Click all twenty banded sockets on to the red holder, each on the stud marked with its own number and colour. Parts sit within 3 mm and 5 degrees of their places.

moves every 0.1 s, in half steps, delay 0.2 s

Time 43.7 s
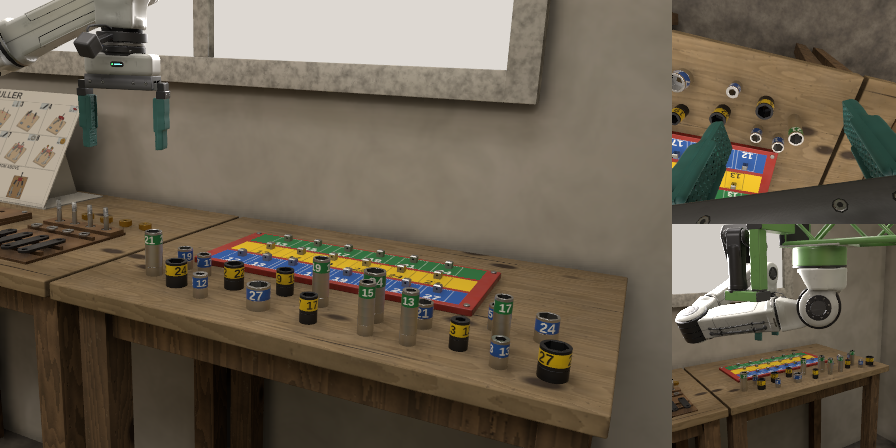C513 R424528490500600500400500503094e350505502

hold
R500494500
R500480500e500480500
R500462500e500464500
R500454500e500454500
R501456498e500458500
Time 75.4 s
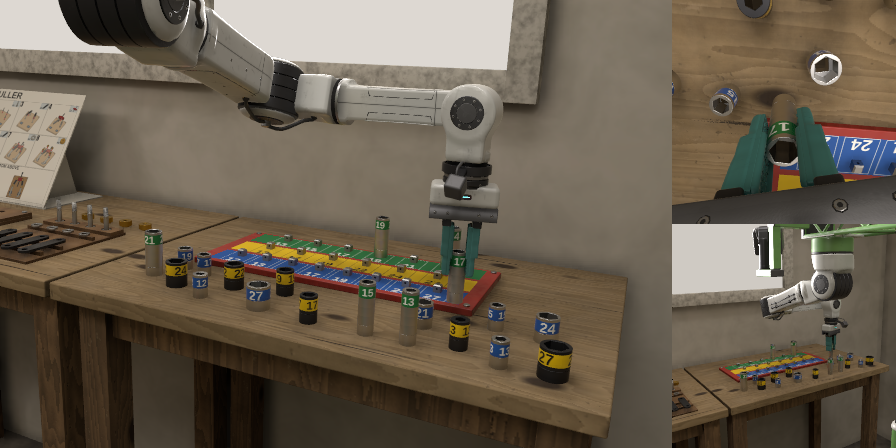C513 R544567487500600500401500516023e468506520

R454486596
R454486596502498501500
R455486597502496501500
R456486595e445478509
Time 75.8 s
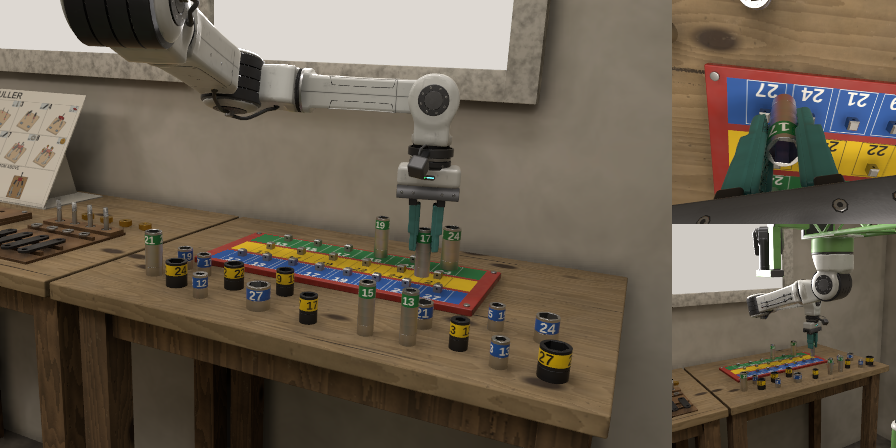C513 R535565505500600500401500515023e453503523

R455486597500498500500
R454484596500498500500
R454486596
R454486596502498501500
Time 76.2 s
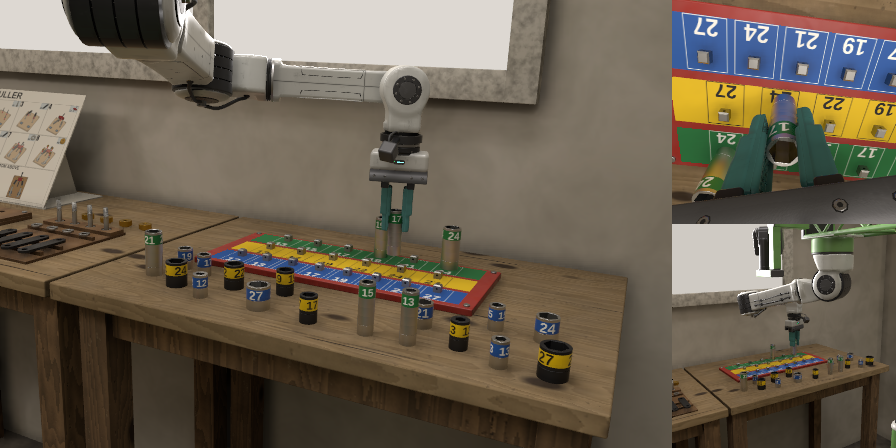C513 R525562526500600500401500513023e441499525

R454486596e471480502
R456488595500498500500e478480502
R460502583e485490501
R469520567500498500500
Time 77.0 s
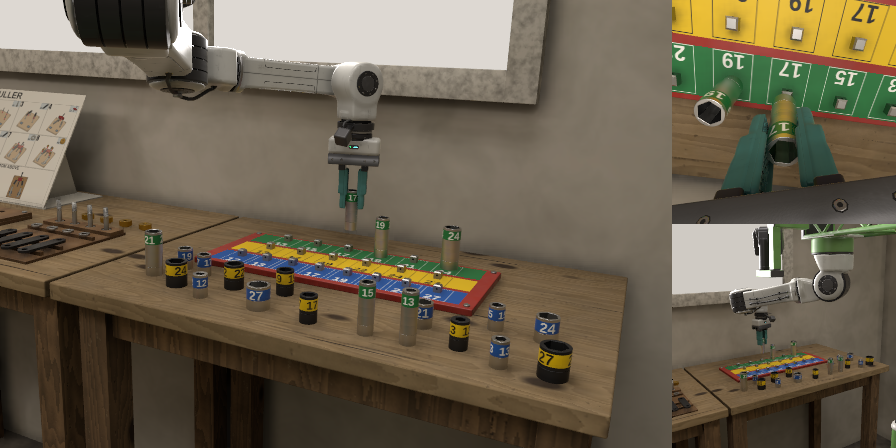C513 R510566559500600500401500510023e435499525

hold
hold
R501502498
R501506498
R500510500
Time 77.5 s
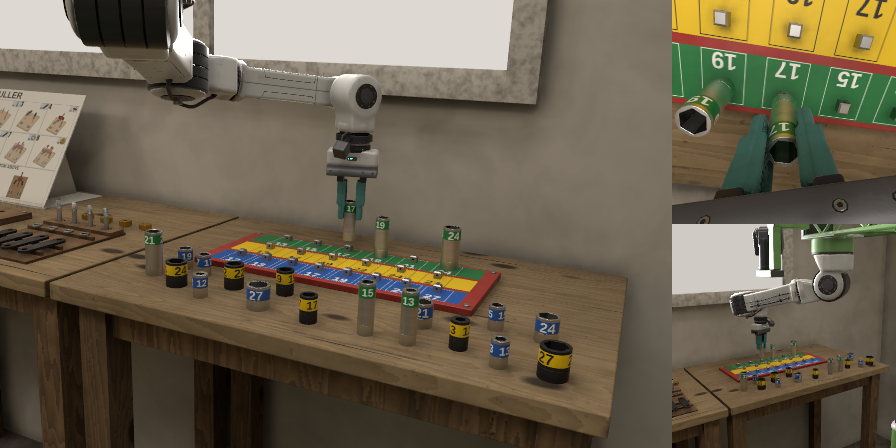C513 R510568559500600500401500510023e435500524

R500512500
R500514500
R500516500
R500514500
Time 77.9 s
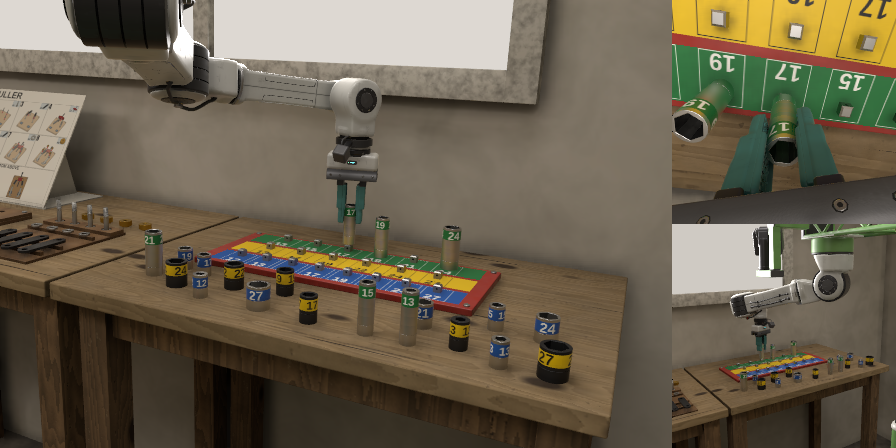C513 R510571559500600500401499510023e435502524

R501514498
R501514498
R501516498
R500518500
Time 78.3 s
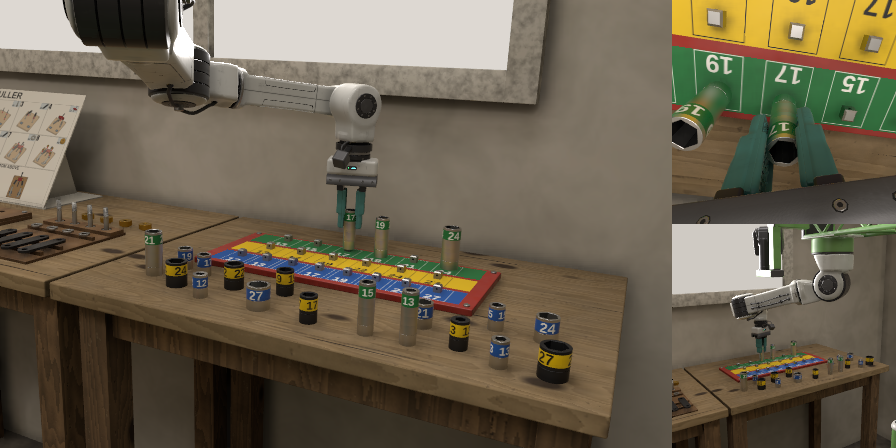C513 R510572559499600500401499510023e436502524

R500520500
R501524498
R501526498501500498500
R501526498
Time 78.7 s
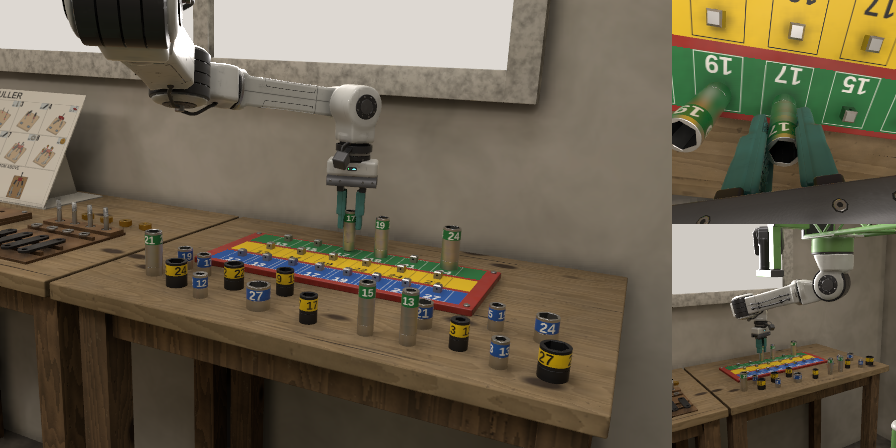C513 R510573559499600500401499510023e436503524

R501526498
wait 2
R501510498
R500496500e497492501
R501494498
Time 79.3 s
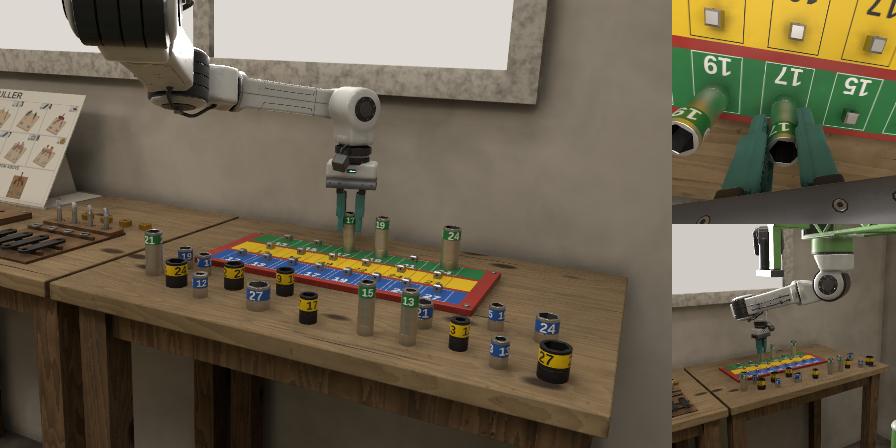C513 R510573559500600500401500510023e436504524

hold
hold
R500498500
hold
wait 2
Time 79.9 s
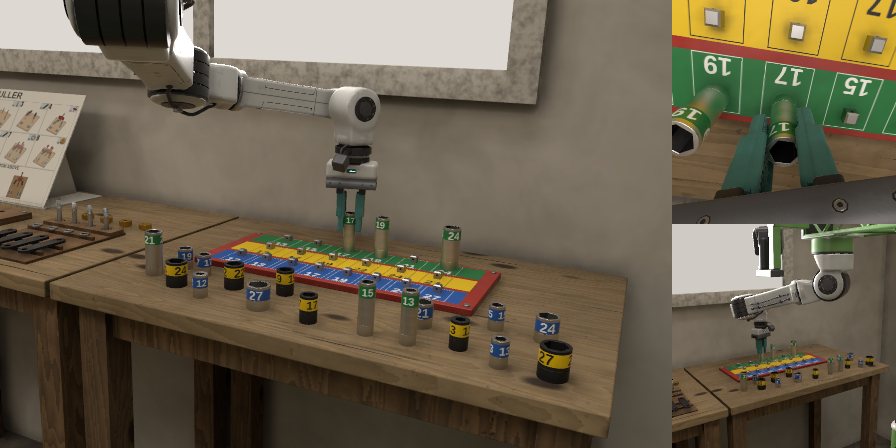C513 R510573559500600500401500510023e435503524

R500498500500500500510
R500498500500500500507
hold
hold
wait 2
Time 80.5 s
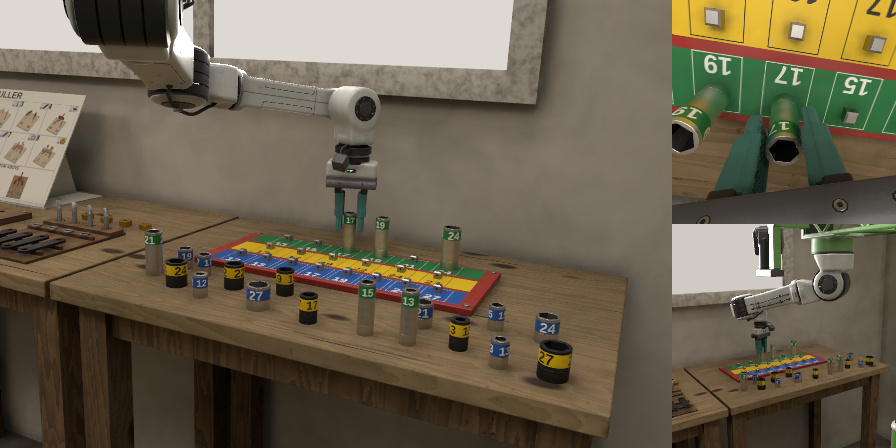C513 R510573559500600500401500510030e436503524

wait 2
R501464498498502499500
R499426497497504501515
R489408494495508502500
R475414486492512504500e478454507
R445444475490514503500e451466501
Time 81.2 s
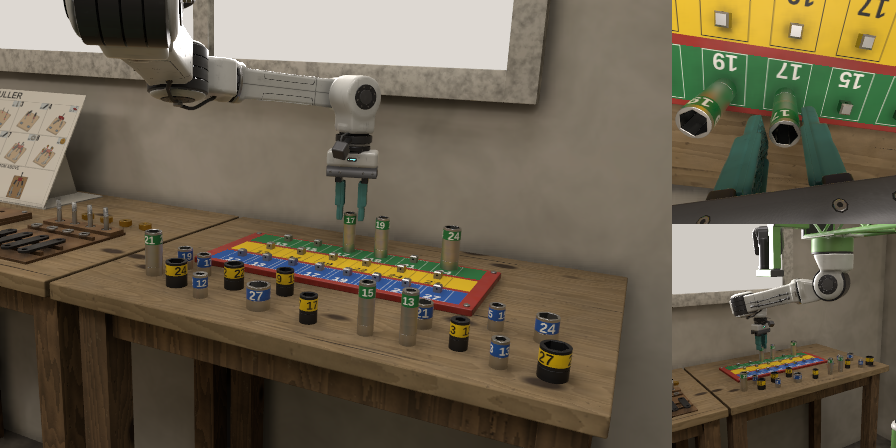C513 R509561558500600498401500513033e434497525

R422476464490512503500e425492489
R407500459490512503500e415508481
R407508457490512503500e415508477
R405514456490512503500
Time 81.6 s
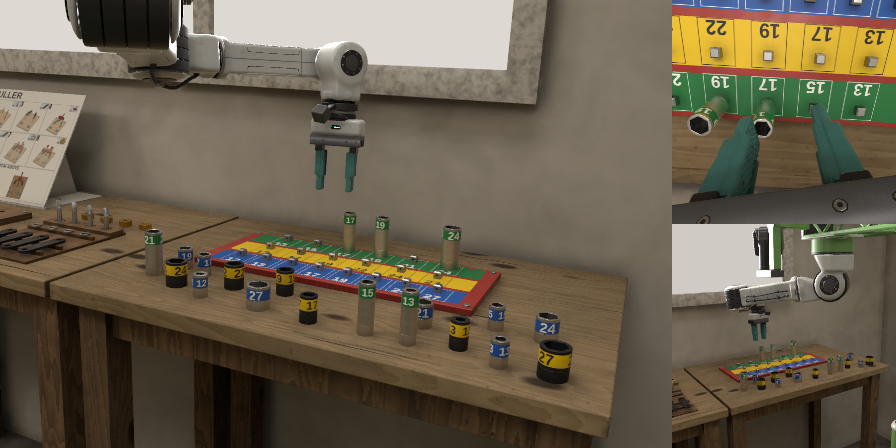C513 R494553552497600492403499523045e420493523

R405512456490514503500
R405512456490514503500
R407512459492512505500
R407510459492512505500e426500458
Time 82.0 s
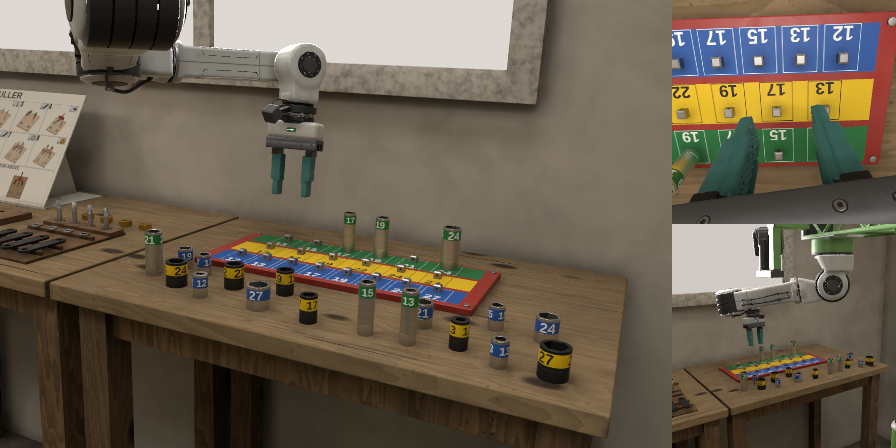C513 R476555544495599487405499531045e402496516

R407510457490512503500e429498454
R407510459490512503500e429498450
R407510459490514503500e435494450
R410508460490512503500
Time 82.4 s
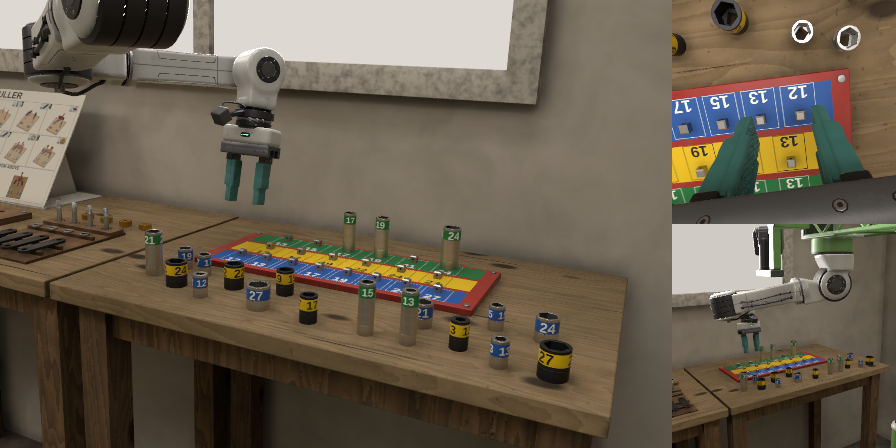C513 R456558535491598482408499540045e386496506

R416508462492510504500
R429508467492510504500
R443506475495508502500
R467502486497504501500
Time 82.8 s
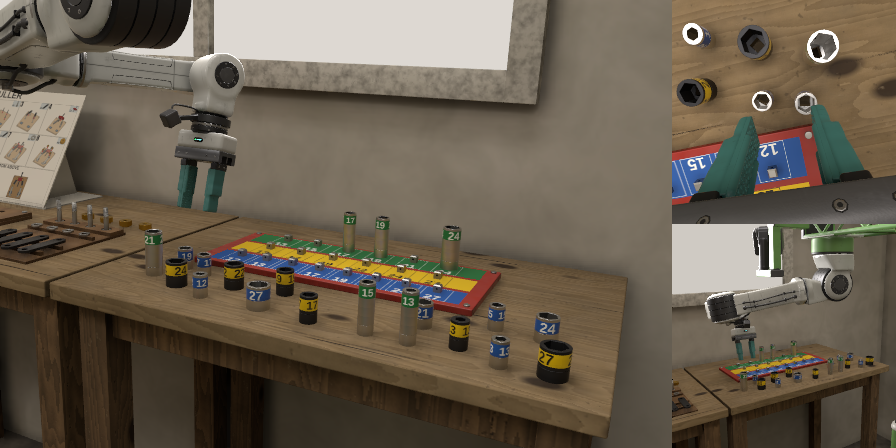C513 R436560526487596476413500548045e374495495

hold
R500500500
hold
R500500500
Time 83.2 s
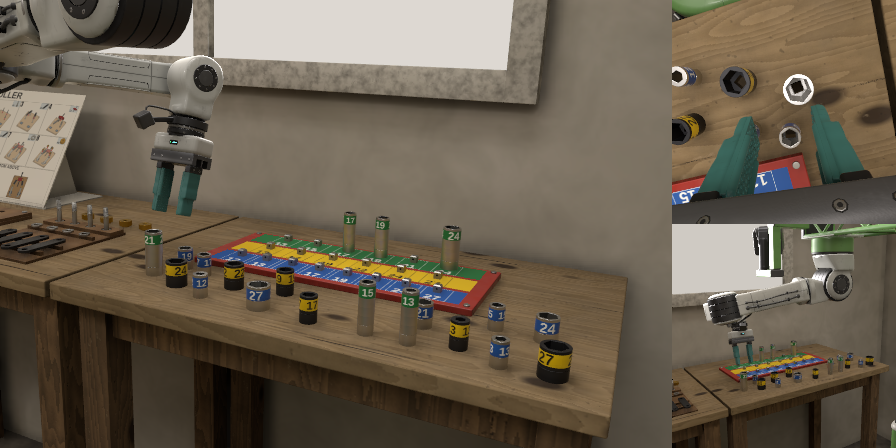C513 R431560524486596475413500550045e372495492

hold
R489496494505500498500
R470492482514500492500
R462504477522500487500
R470534482525500486500
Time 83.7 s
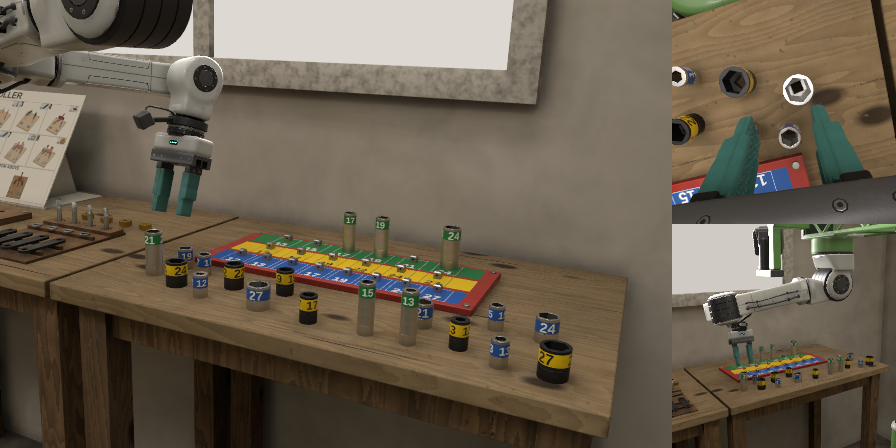C513 R430560523487597478413500550045e368495487

R486556493525500486500e469534429
R496558500522500487500
R501550503514500490500
R502544501
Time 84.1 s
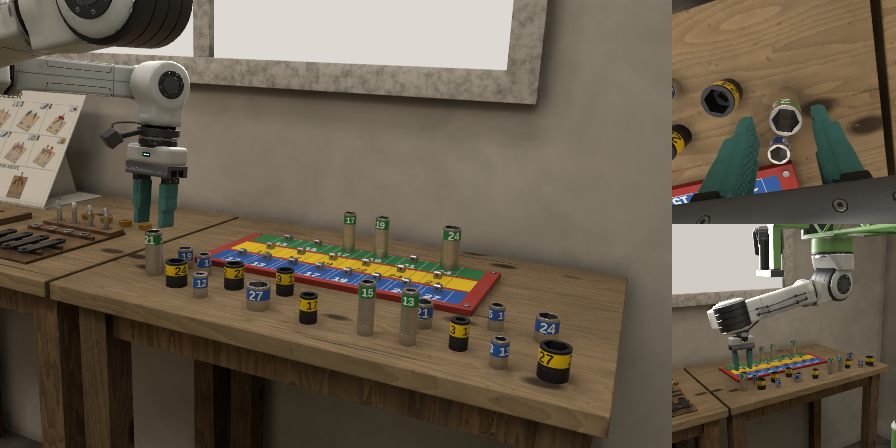C513 R424569521498600497413500550045e360501472

R500530500
R500512500
R500502500502500501500
hold
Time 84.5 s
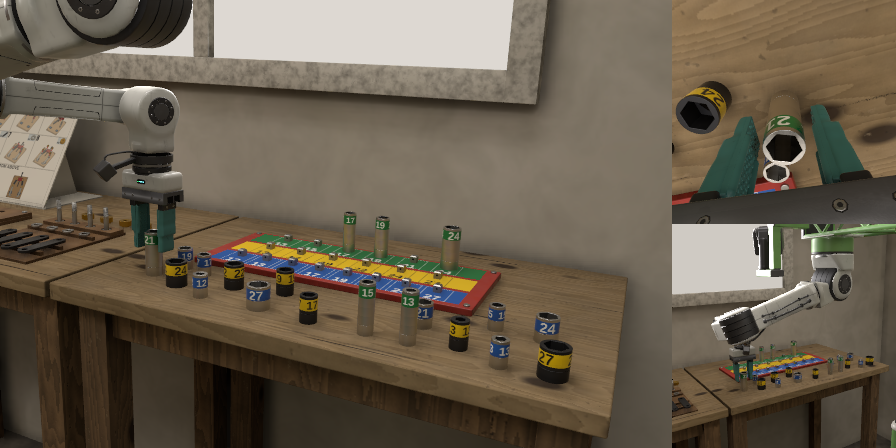C513 R425576521500600500413500550045e361505470

R498498499500500500460
R500498500500500500460
R500498500500500500460
hold
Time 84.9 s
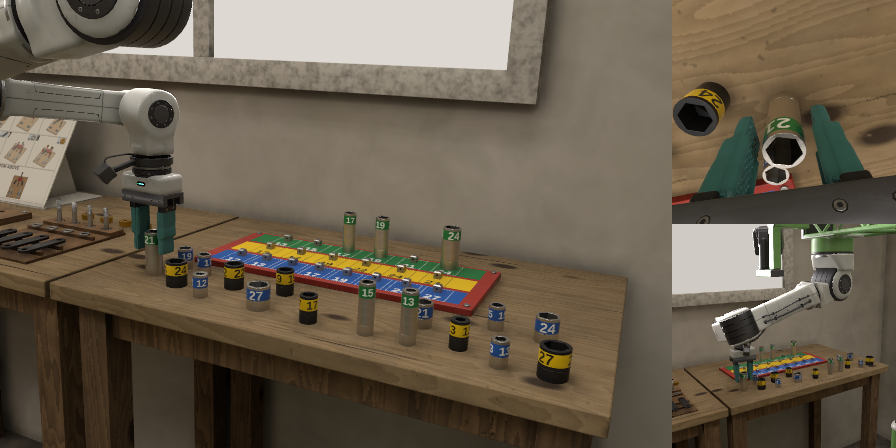C513 R424576521500600500413500550045e361505469

hold
R500500500500500500461
hold
hold
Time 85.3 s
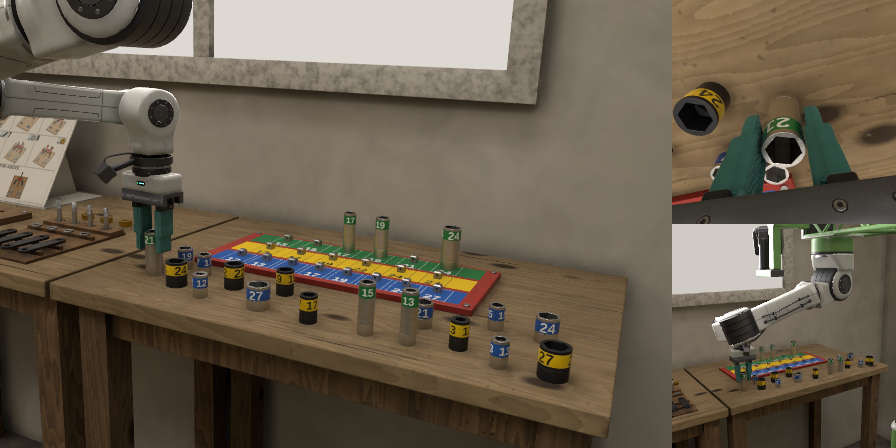C513 R425576521500600500413500550028e361505469

hold
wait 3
R500474500
R502444501500502500500
R514422503
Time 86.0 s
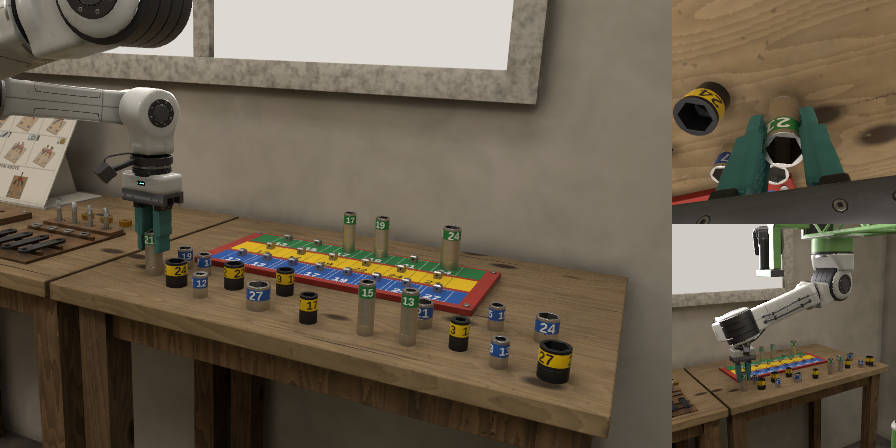C513 R425574521500600500413500550028e360505469

R532420506500502500500
R562438512500504500500e527470565
R587464518e543486584
R601482521500502500500e559500593
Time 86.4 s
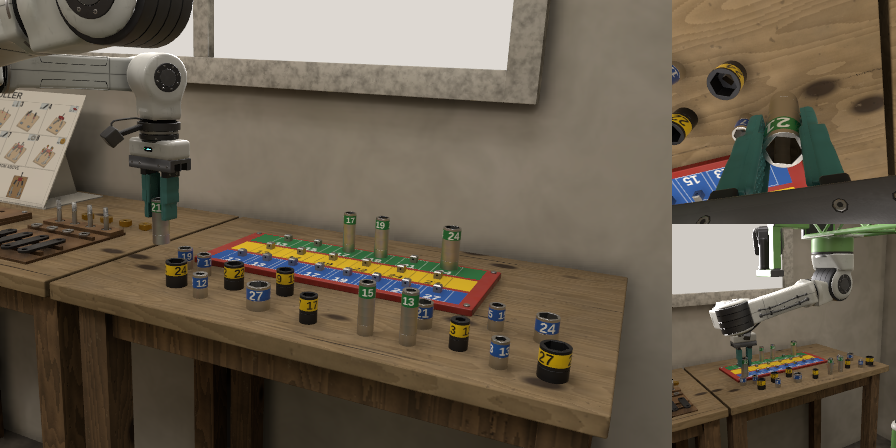C513 R434558523500600500415500552028e362497477

R603490521500502500500e570504592
R603492521500504500500e574502587
R603492521
R603490521501502498500
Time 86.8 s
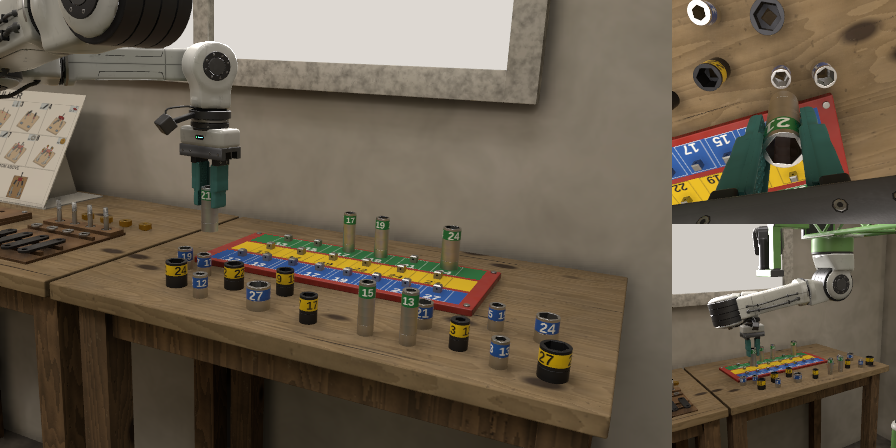C513 R453556527500600500416500554028e376497497

R603490521501504498500
R601490521
R601492521500502500500e594496556
R603492521500502500500e598492552
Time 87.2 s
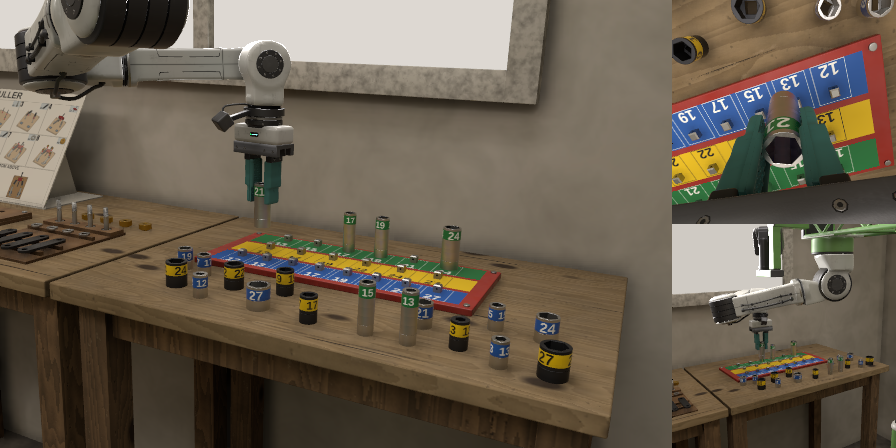C513 R476555531500600500417500555028e395498512

R603490521502504501500e598488545
R603490521e599492537
R603490521501504498500e598490530
R601490521
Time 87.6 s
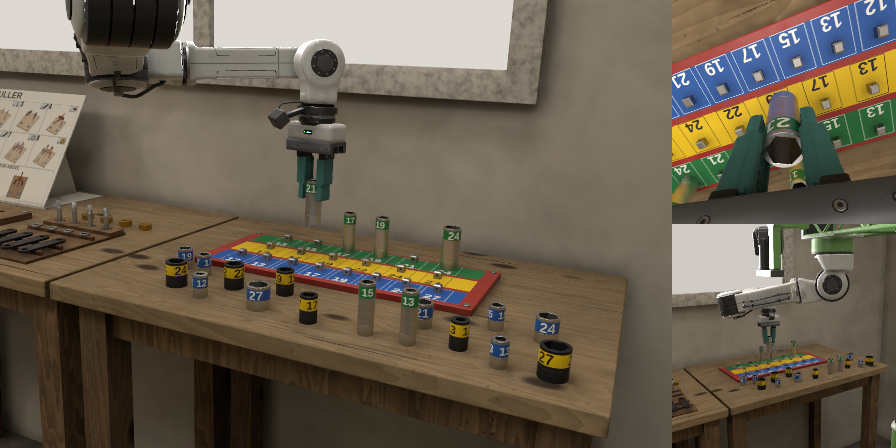C513 R498553536499600500418499557028e417497522

R601490521
R603490521502504501500
R601492521
R599500522501504498500e601488499
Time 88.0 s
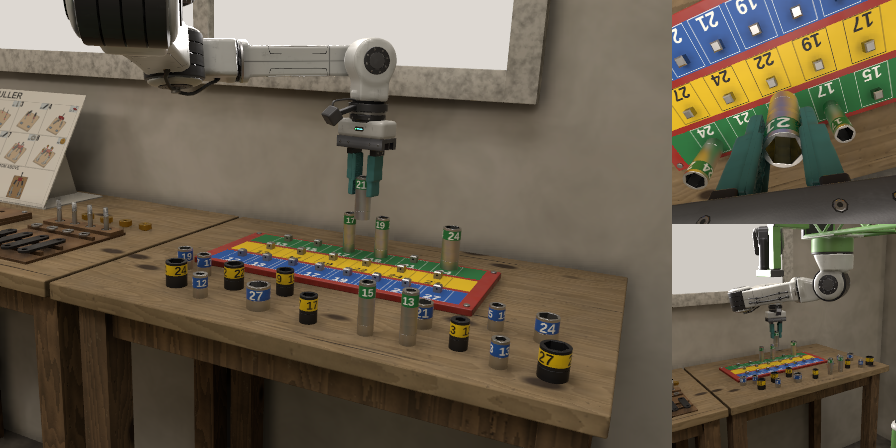C513 R520551540499600500419500559028e439495526

R592514522e595494493
R565542516503502499500e568514489
R532566506503502499500e538534489
R509568503e512532492
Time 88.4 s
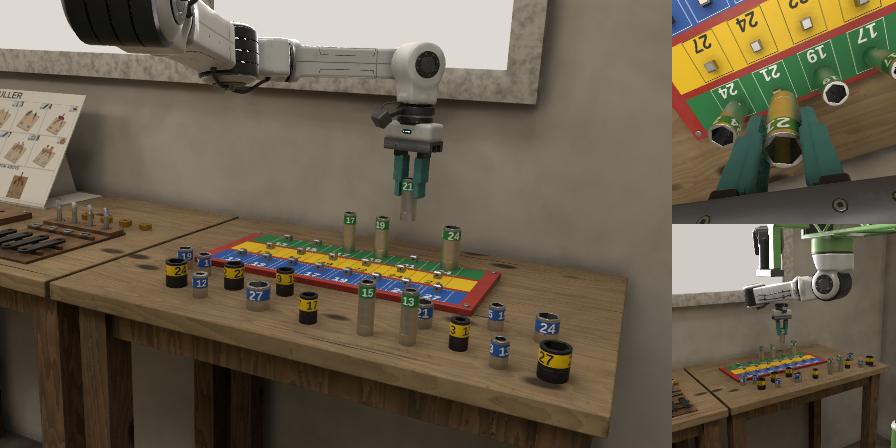C513 R540557544500600500421500561028e459495524

R501556503500502500500
R497532501
hold
hold
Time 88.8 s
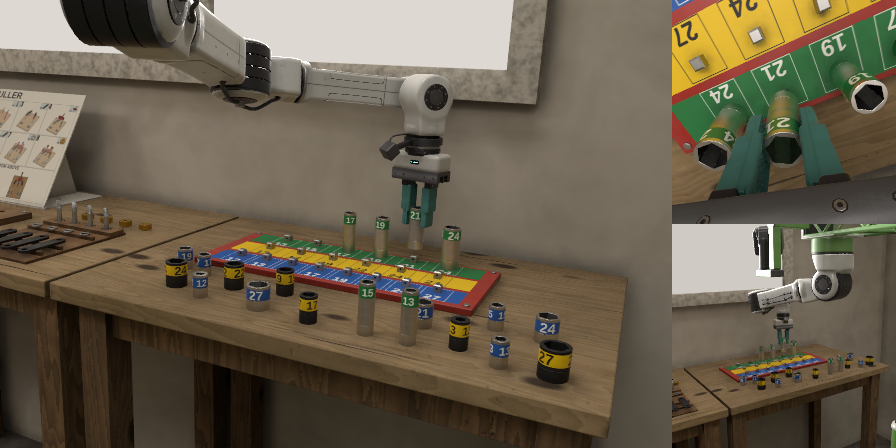C513 R540568545500600500421500562028e461500523

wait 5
R499500502
R499504502
R500508500
R501512498
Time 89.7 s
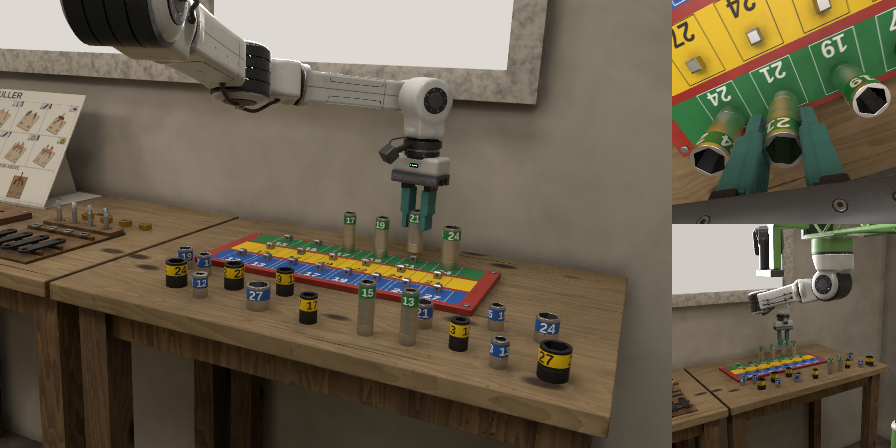C513 R540568545500600500421500562028e461501523

R501514498
R500514500
R500512500
R500514500
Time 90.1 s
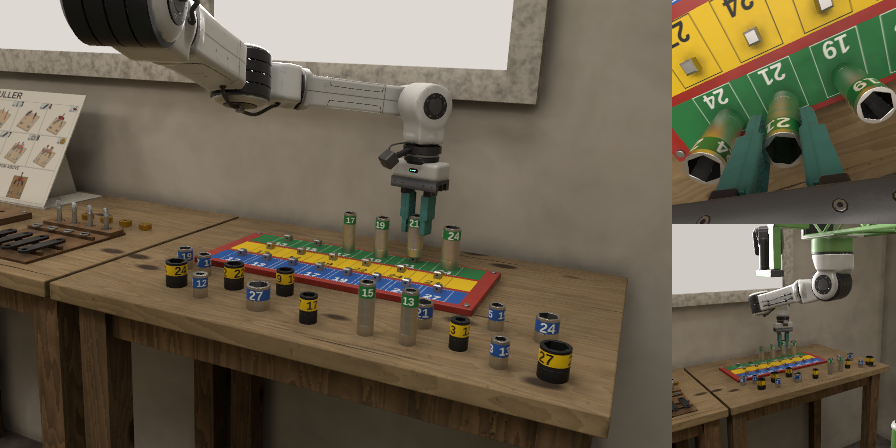C513 R540571545500600500421500562028e461502522

R500516500
R500516500
R500518500
R500522500
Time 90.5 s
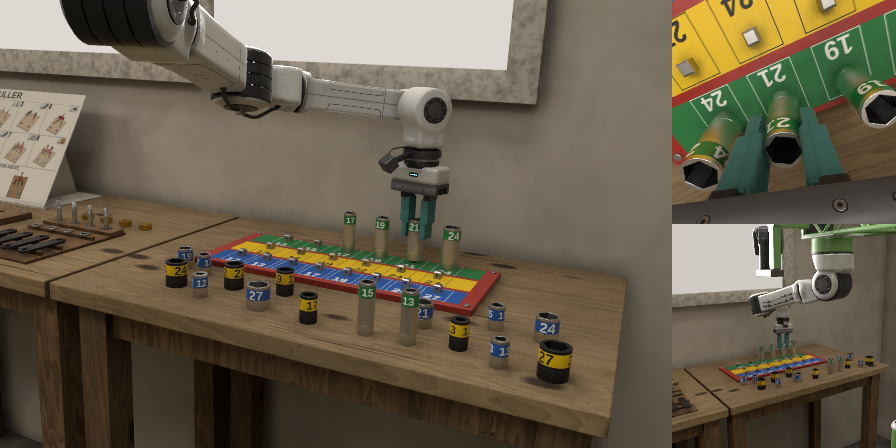C513 R540572545500600500421500562028e462503522

R498524499
R498526499501500498500
R498530499
R500532500
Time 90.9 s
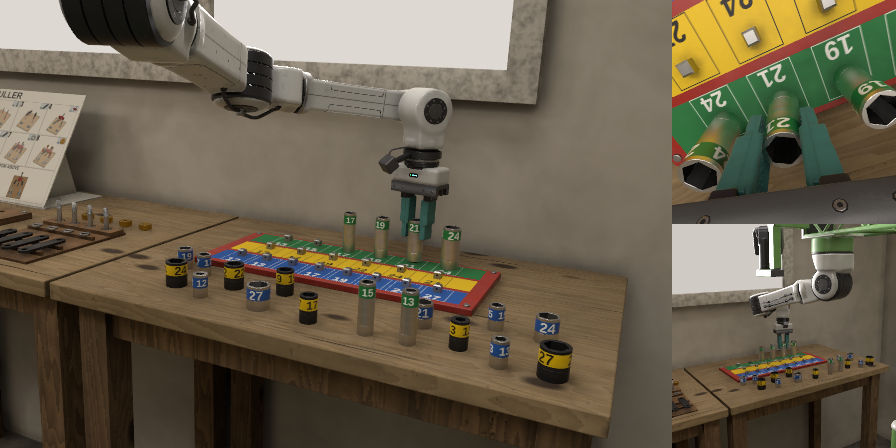C513 R540572545500600500421500562028e461503522

hold
hold
R500508500
R500496500
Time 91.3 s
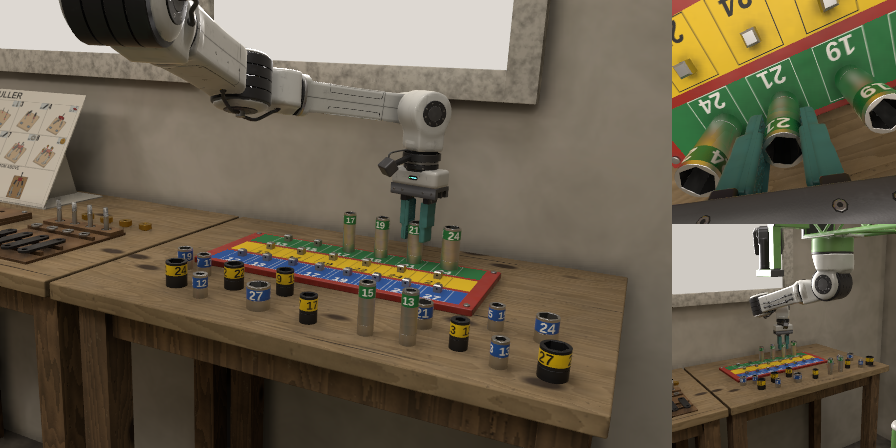C513 R540573545500600500421500562028e462504522

R500492500
R500492500500500500500
hold
hold
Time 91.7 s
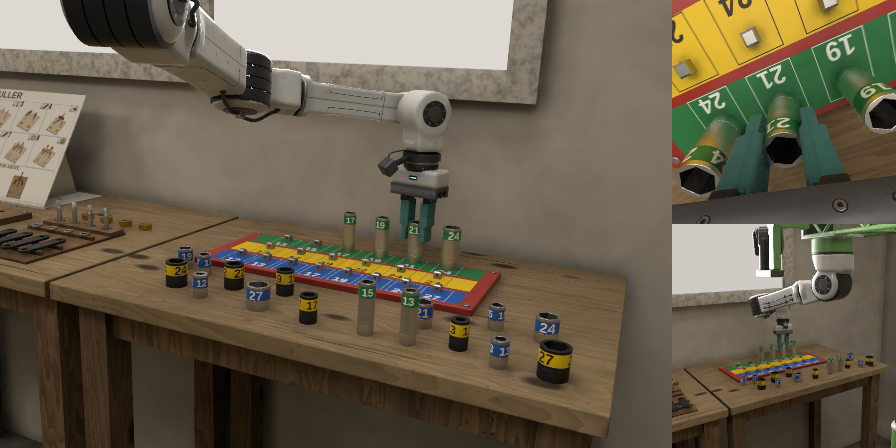C513 R540573545500600500421500562028e461504522

R500498500
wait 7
R500500500500500500510
R500500500500500500507
hold
hold
hold
hold
hold
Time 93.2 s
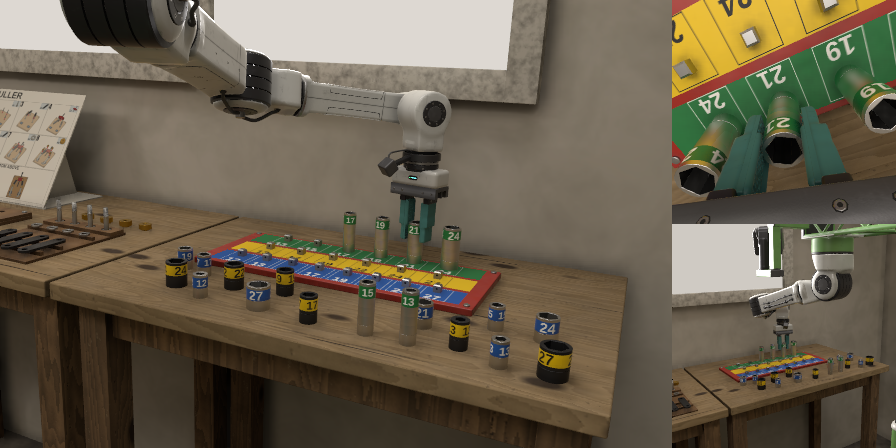C513 R540573545500600500421500562035e461504522

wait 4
R501500498
hold
hold
R498492499
R498460499499498502500
R499426497497496503504
R497408486494496504500
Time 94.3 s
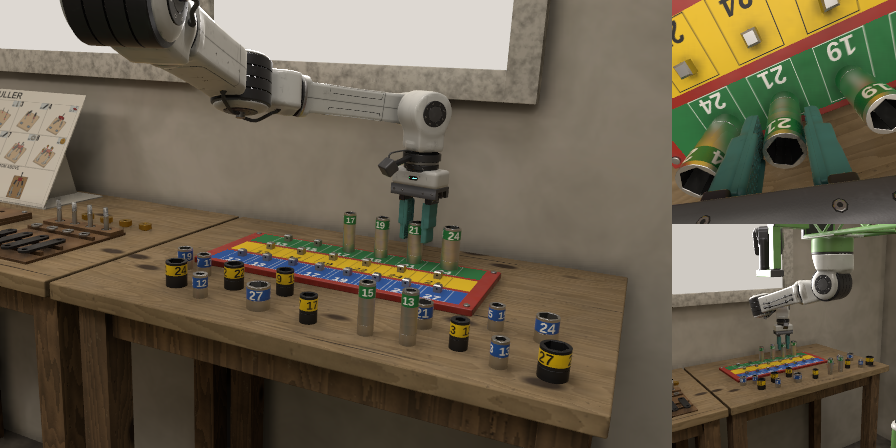C513 R540572545500600500421500562035e461503522

R492414469492494505500e492456510
R484446439492492505500
R477480412489492507500
R474504398489492507500
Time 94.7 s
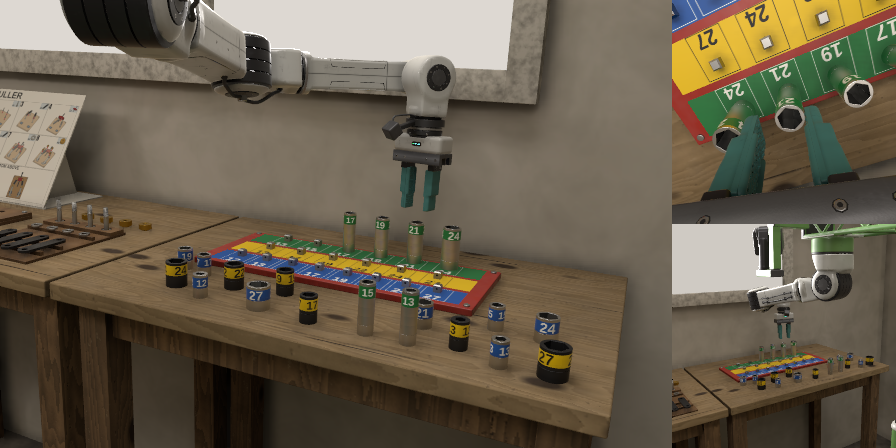C513 R539554540497600496419500558039e459495524

R473510396489492507500e477526498
R473512396489494507500e480526497
R473514396489494507500e485530494
R473514396490492505500e488532493
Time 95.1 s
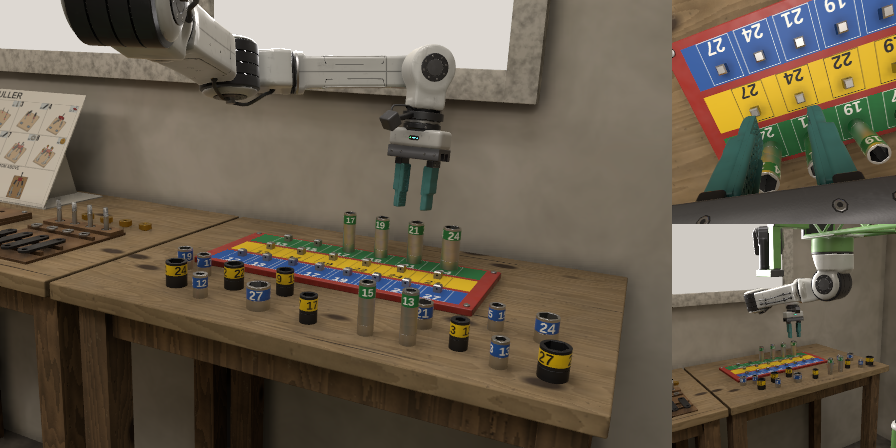C513 R533555516493599487415501553039e454500524

R473514396490492505500
R473512396489492507500
R475512397491492507500
R475512401492492505500e502530488
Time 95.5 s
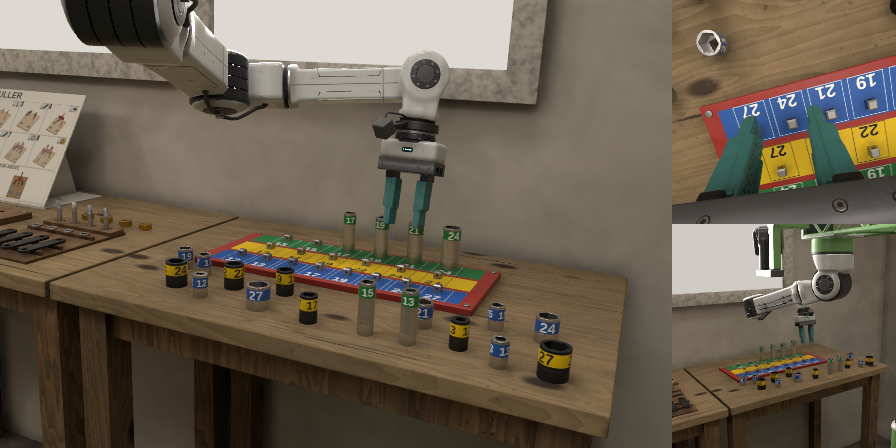C513 R527558494490597480412501548039e452508522

R477510408490494505500e504528489
R480508422492494505500
R483506436492496504500
R491504462495498502500
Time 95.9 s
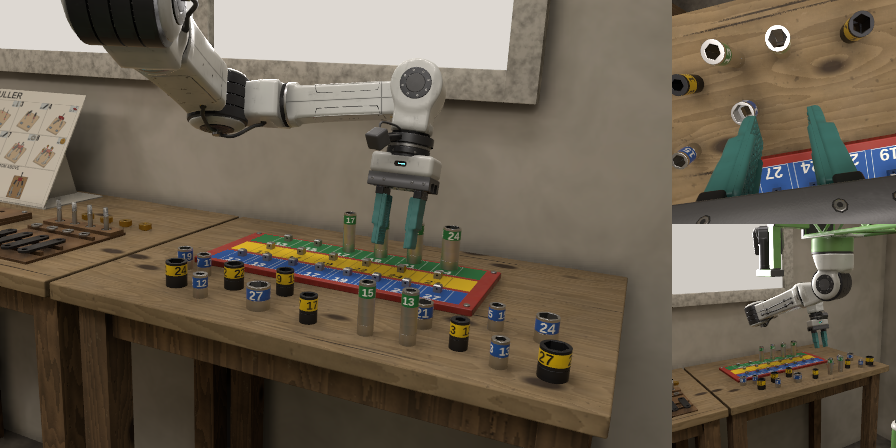C513 R522560476488596474410500544039e453514520

R497502486
hold
hold
R482494485510500495500
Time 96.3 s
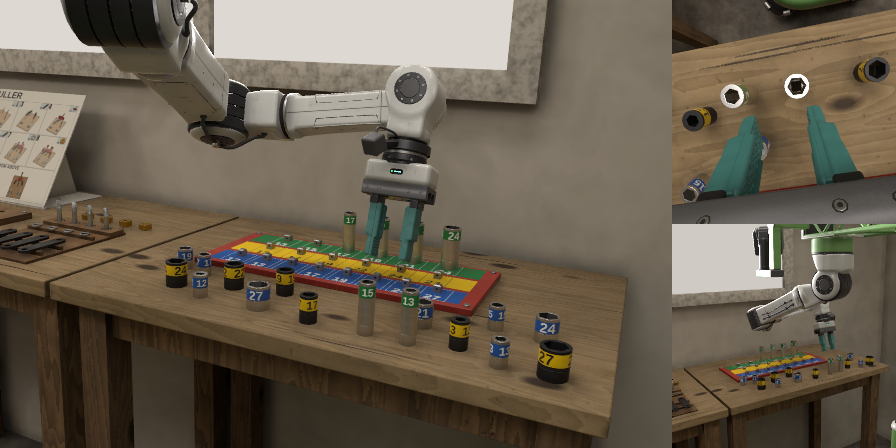C513 R521561470487595471409500542039e453516519

R464492472523500489500
R464516472528500487500
R477544483528500487500
R489558494526500488500e497508497
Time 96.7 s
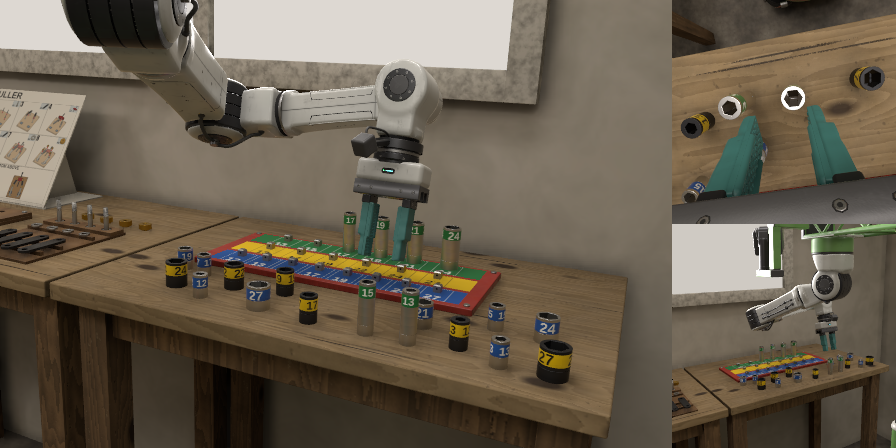C513 R515561465493599484409500542039e451516519

R497558501521500489500e500508496
R501550503513500494500
R500538500
R500522500
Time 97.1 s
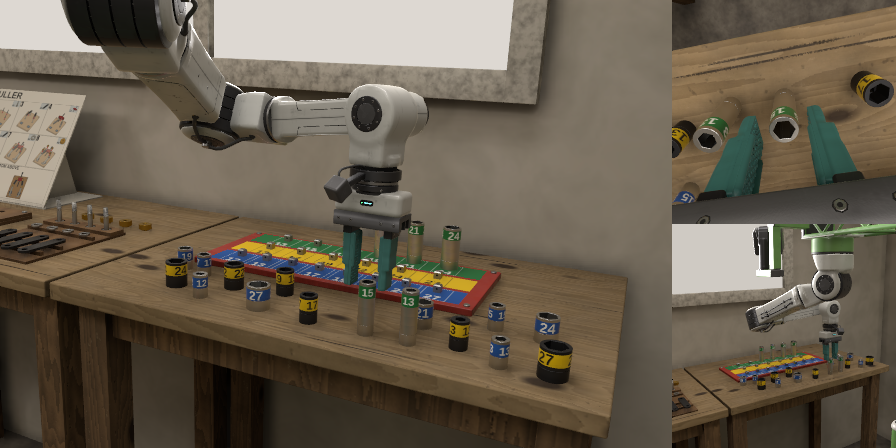C513 R514573465500600500409500542039e451518518

hold
hold
R500498500500500500461
hold
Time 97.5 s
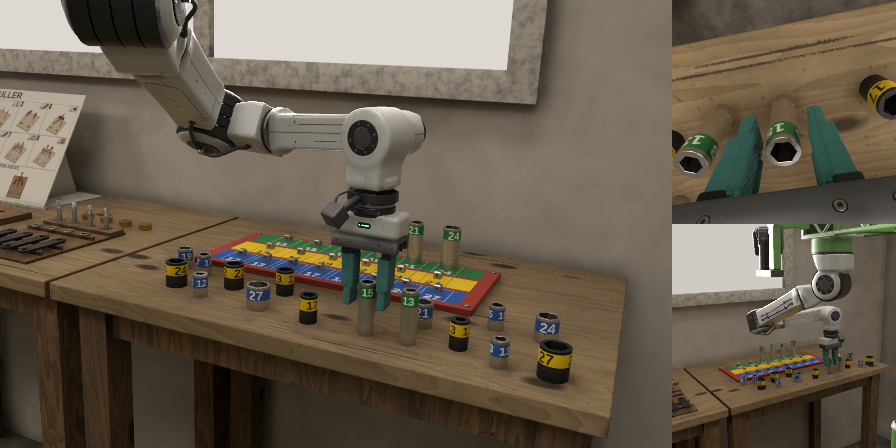C513 R514576465500600500409500542039e450519517

hold
hold
hold
hold
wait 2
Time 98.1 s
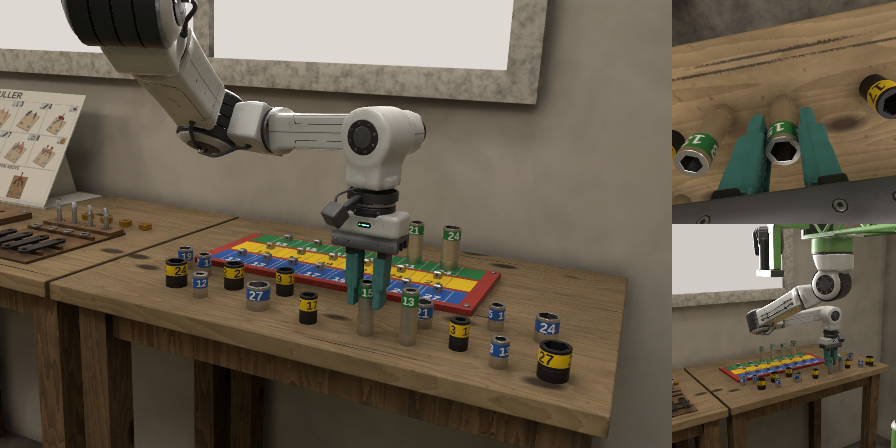C513 R514576465500600500409500542023e450519517

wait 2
R499474502
R498448510
R492448540
R485462574500498500500e446460518
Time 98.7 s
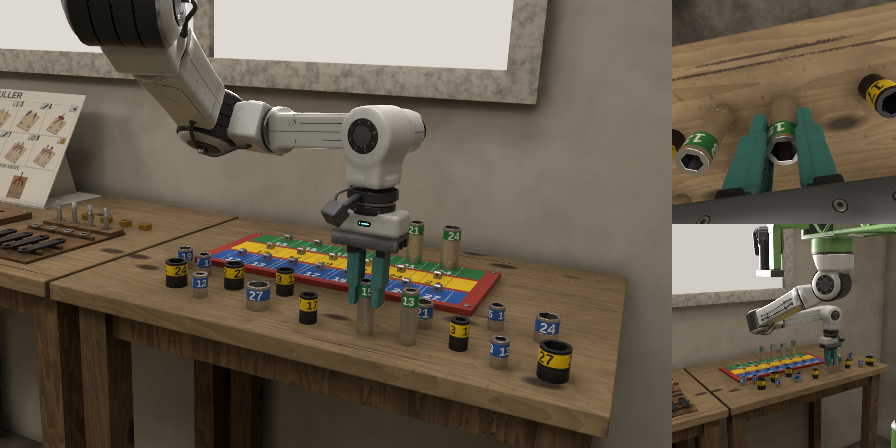C513 R514571466500600500409500542023e450517518

R481478596e428462516
R479492601500498500500e426468509
R479498603e430474504
R481498604502498501500e437476502
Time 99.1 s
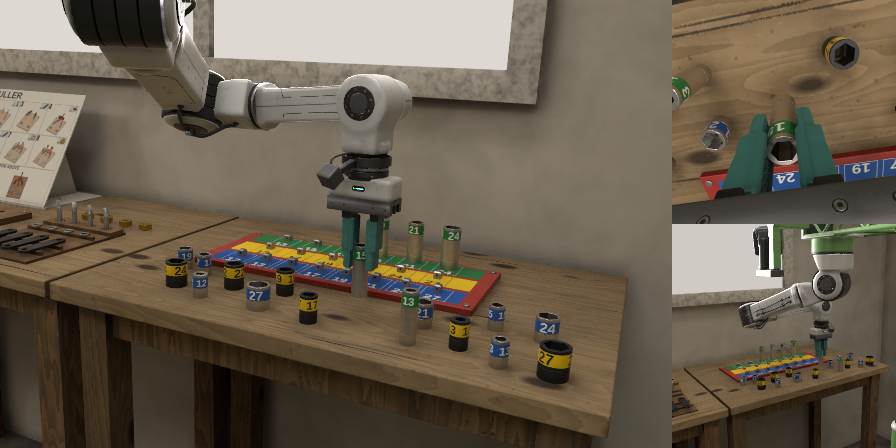C513 R510566484500600500409500541023e437510522

R481498602501496498500e448480498
R481496604e452480497
R479496603500498500500e462478499
R479498601502498501500
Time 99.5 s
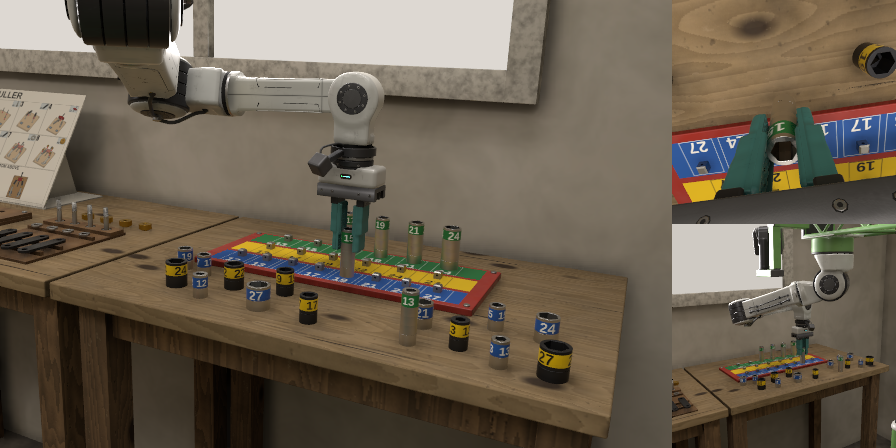C513 R507566503500600500408500540023e424505521

R481498604502498501500
R481496604
R481496602500498500500
R479498601e497486503
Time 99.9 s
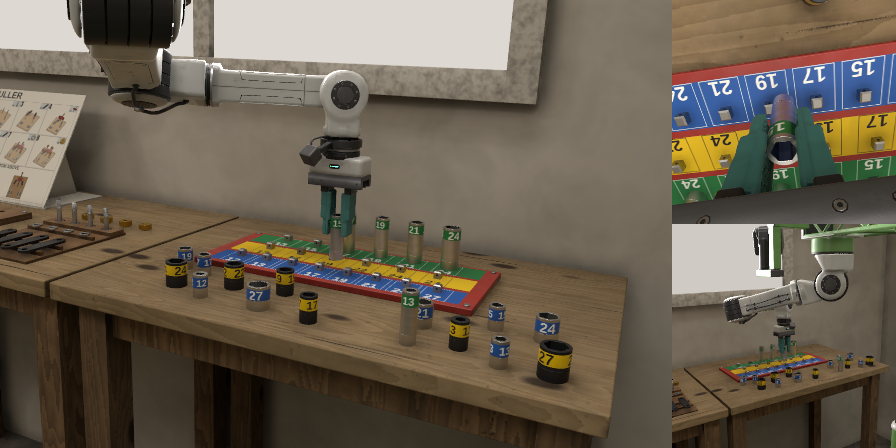C513 R502565526500600500408500538023e419502521

R481498604503498499500e502484505
R481496602503498499500e511486506
R482496594502498501500e515490506
R484500584500498500500e521490508
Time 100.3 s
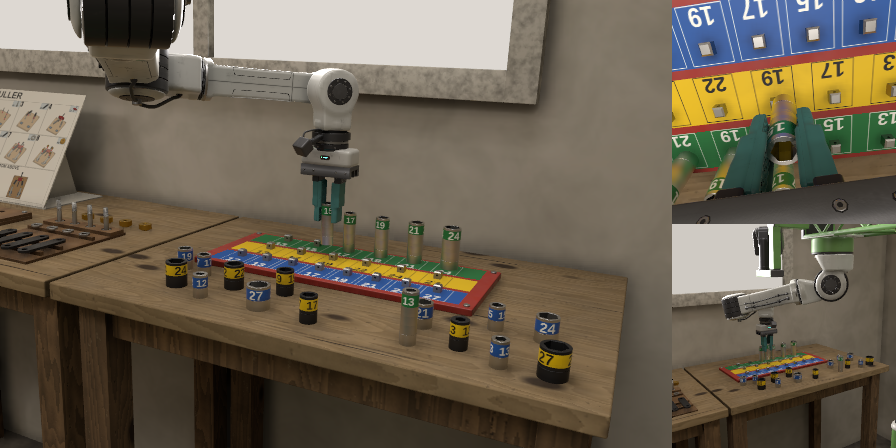C513 R497565551500600500407500537023e420500522

R488508566500498500500e519498505
R492514544
R496512522
R498504506
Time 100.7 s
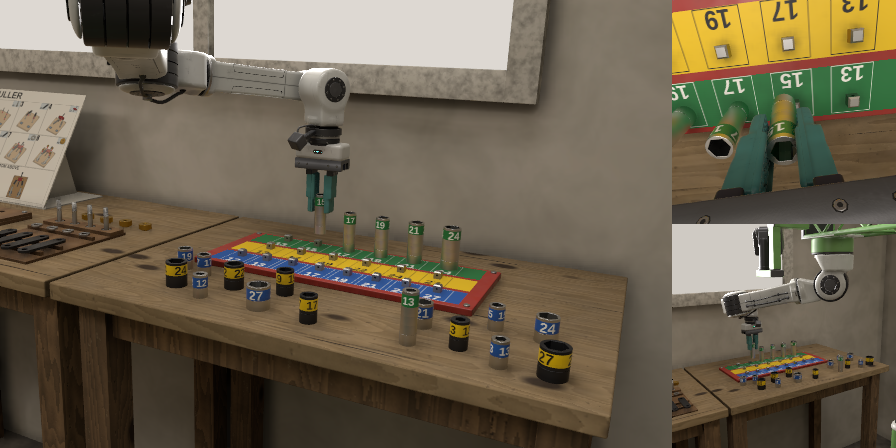C513 R495567565500600499407500536023e424499523

hold
hold
R501502498
R501506498
